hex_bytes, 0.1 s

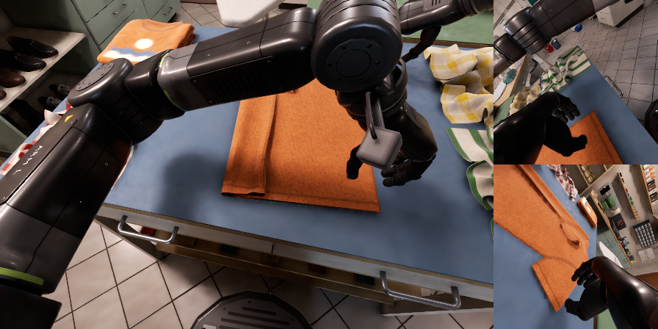R 323 313 500, 5 96 28, -95 -4 31, 35, tips 14 22 124, 21 72 126, 4 72 125, -12 73 122, -27 75 109. L 182 312 186, -5 100 3, -99 -5 13, 38, tips 15 -20 124, 21 -73 125, 4 -73 125, -13 -74 122, -28 -76 109. Base. Head 9 46. Camera 1238, -2 83 56, 100 3 0

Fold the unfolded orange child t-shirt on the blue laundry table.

7F48098328017DE807A218008008008008008008008008008008008008008008008187D88377E98238119BC800800800800800800800800800800800800800800800800800800800800
